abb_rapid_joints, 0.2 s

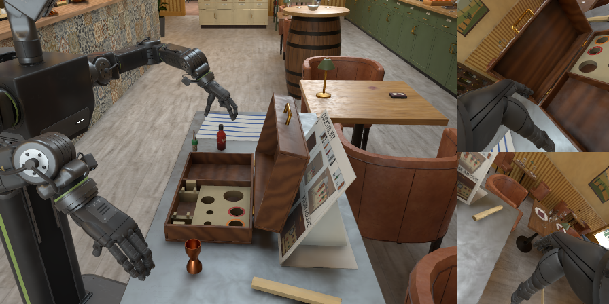R joints 84 70 -71 93 74 -69 24, 574 -394 256, 0 0 -100, 100 0 0, 81, tips 13 -10 103, 18 89 104, 3 90 105, -11 90 102, -24 88 86. L joints 8 90 -4 126 68 -65 42, 449 359 210, -1 0 -100, -100 -2 1, 81, tips 13 11 103, 20 -89 104, 5 -90 105, -9 -34 55, -18 -32 51. Torso joints 731. Base. Camera 909 -787 694, -31 84 -45, 94 35 -1
T_ROB_R: MoveAbsJ [83.7,69.7,-70.5,93.0,74.1,-69.4,23.6], vmax, fine, tool0;
T_ROB_R: g_MoveTo 80.6;
T_ROB_R: Set_thumb [12.5,-10.3,103.3];
T_ROB_R: Set_index [17.8,89.0,104.3];
T_ROB_R: Set_middle [3.3,89.6,105.3];
T_ROB_R: Set_ring [-10.6,89.9,102.2];
T_ROB_R: Set_little [-23.7,87.8,85.8];
T_ROB_L: MoveAbsJ [7.6,89.8,-3.9,126.1,68.2,-64.8,42.3], vmax, fine, tool0;
T_ROB_L: g_MoveTo 80.6;
T_ROB_L: Set_thumb [12.7,10.6,103.2];
T_ROB_L: Set_index [19.7,-89.0,104.3];
T_ROB_L: Set_middle [5.3,-89.5,105.2];
T_ROB_L: Set_ring [-8.7,-33.6,55.5];
T_ROB_L: Set_little [-18.1,-32.3,50.6];
Set_torso [730.6];
Set_base [0.0,0.0,0.0];

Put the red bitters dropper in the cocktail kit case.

T_ROB_R: MoveAbsJ [83.7,69.7,-70.5,93.0,74.1,-69.5,23.5], vmax, fine, tool0;
T_ROB_L: MoveAbsJ [18.8,96.5,-20.9,124.4,65.7,-59.1,47.2], vmax, fine, tool0;
T_ROB_L: Set_thumb [12.7,10.4,103.3];
T_ROB_L: Set_index [19.7,-89.1,104.2];
T_ROB_L: Set_middle [5.3,-89.6,105.2];
T_ROB_L: Set_ring [-8.7,-33.7,55.5];
T_ROB_L: Set_little [-17.8,-32.3,50.4];
